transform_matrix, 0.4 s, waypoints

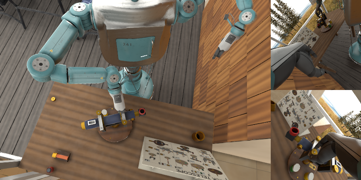R 417 -103 232, 0 0 -100, 100 6 0, 11, tips 16 29 124, 15 65 125, 6 45 63. L 171 460 305, 0 0 -100, -77 64 0, 33, tips 15 -14 124, 15 -80 125, 6 -44 74. Base. Camera 646 -72 1122, -34 6 -94, 10 99 2
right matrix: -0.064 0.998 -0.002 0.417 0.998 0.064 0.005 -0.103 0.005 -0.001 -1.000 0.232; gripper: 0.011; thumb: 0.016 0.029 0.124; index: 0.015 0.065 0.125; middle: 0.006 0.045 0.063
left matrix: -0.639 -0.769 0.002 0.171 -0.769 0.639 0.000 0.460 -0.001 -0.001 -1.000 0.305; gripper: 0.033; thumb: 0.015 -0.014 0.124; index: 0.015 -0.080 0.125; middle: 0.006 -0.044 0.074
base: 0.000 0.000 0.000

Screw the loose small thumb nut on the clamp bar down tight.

right matrix: 0.755 0.656 -0.005 0.417 0.656 -0.755 0.001 -0.103 -0.004 -0.004 -1.000 0.232; gripper: 0.000; thumb: 0.018 0.044 0.120; index: 0.017 0.049 0.120
left matrix: -0.639 -0.770 0.002 0.171 -0.770 0.639 -0.001 0.460 -0.001 -0.002 -1.000 0.305; index: 0.016 -0.080 0.125
